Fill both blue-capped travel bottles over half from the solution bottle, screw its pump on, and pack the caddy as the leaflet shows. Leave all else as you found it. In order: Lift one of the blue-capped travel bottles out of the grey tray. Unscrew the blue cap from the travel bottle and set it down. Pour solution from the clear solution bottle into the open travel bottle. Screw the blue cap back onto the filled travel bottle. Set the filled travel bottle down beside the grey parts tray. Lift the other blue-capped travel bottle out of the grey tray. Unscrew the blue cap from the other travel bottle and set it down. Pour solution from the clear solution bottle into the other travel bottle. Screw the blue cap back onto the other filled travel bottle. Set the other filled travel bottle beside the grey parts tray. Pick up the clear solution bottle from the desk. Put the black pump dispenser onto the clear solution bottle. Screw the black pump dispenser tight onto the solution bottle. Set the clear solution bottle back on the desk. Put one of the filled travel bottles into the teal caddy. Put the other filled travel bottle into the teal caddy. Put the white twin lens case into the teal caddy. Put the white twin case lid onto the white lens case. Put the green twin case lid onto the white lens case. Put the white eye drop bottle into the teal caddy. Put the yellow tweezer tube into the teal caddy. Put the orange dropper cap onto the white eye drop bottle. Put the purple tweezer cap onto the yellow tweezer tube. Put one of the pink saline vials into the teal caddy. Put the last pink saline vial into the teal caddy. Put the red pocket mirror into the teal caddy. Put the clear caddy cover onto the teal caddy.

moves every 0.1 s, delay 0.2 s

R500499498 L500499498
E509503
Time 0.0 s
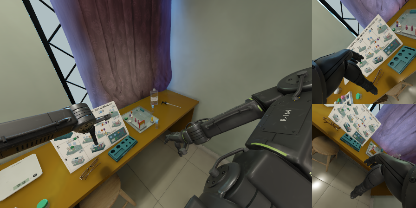C533 R522624339500600500432500573080t513490603i518589604m503590605r489590602l476588586e593531308 L428601336500600500568500427080t513510603i518411604m503410605r489410602l476412586e411541251 E458532

E532509
E565519
E598529
E624537
E637540
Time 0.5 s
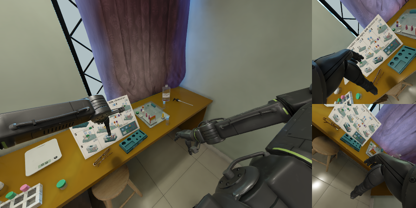C535 R540623334500600500445500584080t513490603i518589604m503590605r489590602l476588586e605529292 L447599347500600500555500417080t513510603i518411604m503410605r489410602l476412586e417540266 E467535

E635540
E620535
E592527
E556516
hold
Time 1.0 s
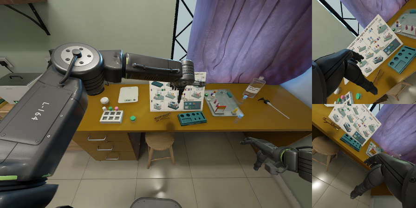C547 R599619286500600500511500599080t513490603i518589604m503590605r489590602l476588586e623525213 L535595356500600500489500401080t513510603i518411604m503410605r489410602l476412586e460535312 E506546

hold
hold
hold
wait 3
R499499503500499499500
R498499512501497497500
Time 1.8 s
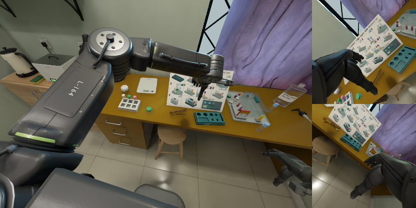C549 R606618273500600500525500597080t513490603i518589604m503590605r489590602l476588586e619524197 L553594350500600500476500403080t513510603i518411604m503410605r489410602l476412586e472534317 E514549

R495498524501493495500e512521511
R492496536501490493500e517533516
R487493544501487493500e518544521
R484489548501486493500e518554522
R481484546500485495500e515561520
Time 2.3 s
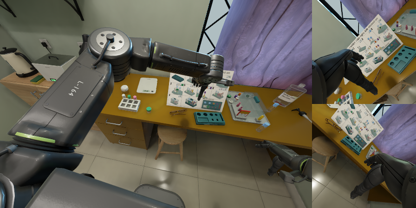C549 R604617284507600501514498599080t513490603i518589604m503590605r489590602l476588586e624534202 L553594350500600500476500403080t513510603i518411604m503410605r489410602l476412586e473534317 E514549

R482480539499485498500
R484478529498484502500e503567513
R487478518498484505500e498565508
R491480508498485506500e493561506
R496482501499486507500e491550502
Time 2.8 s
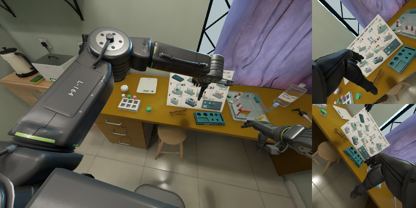C549 R597610300509600500492500600080t513490603i518589604m503590605r489590602l476588586e628556208 L553594350500600500476500403080t513510603i518411604m503410605r489410602l476412586e472534317 E514549

R498486497500489506500e491538500
R499492496500493504500e493524500
R499496497
hold
hold
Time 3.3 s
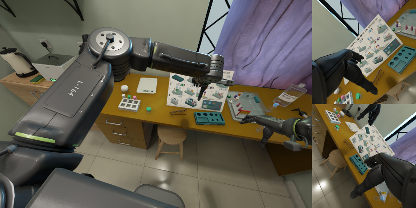C549 R596604301500600500476500597080t513490603i518589604m503590605r489590602l476588586e625576209 L553594350500600500476500403080t513510603i518411604m503410605r489410602l476412586e472534317 E514549

hold
hold
hold
R498498498
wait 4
B502496497
B506489493
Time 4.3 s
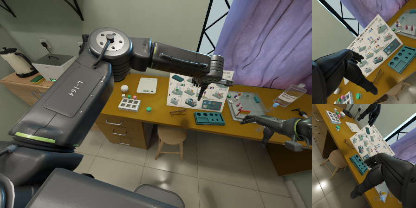C549 R596604300500600500475500597080t513490603i518589604m503590605r489590602l476588586e625577209 L553594350500600500476500403080t513510603i518411604m503410605r489410602l476412586e472534317 E514549

B511481488
B515474483
B518467478
B521460474
B524454470
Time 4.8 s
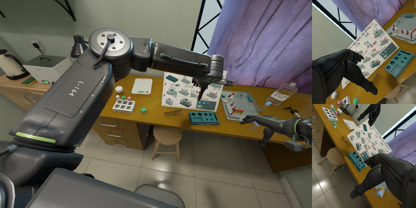C549 R596603300501600500475500597080t513490603i518589604m503590605r489590602l476588586e626577210 L553594350500600500476500403080t513510603i518411604m503410605r489410602l476412586e474535318 E514549

B527449467
B529445465
B530441463
B531439461
R499499498 B532438460
